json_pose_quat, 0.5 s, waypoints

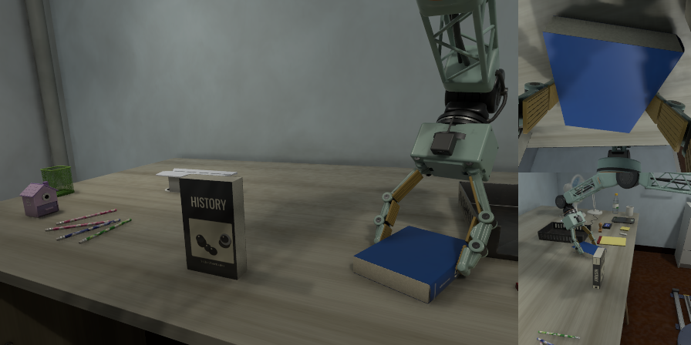R 895 -202 28, -54 25 -81, -42 -91 0, 129. Camera 292 -181 292, 88 42 -21, 42 -91 -4
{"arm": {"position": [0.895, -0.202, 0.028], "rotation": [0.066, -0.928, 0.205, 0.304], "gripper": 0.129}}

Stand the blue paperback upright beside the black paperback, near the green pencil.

{"arm": {"position": [0.895, -0.203, 0.045], "rotation": [0.066, -0.928, 0.205, 0.303], "gripper": 0.115}}
